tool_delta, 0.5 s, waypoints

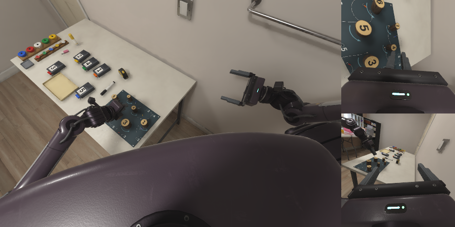R 248 441 344, -92 7 39, 34 -37 86, 110. L -252 614 328, 21 76 62, 68 -57 46, 16. Base. Camera 762, 0 90 43, 100 0 0

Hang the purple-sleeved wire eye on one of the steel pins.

R500500500500500500500 L453495503542498425500 B500500500
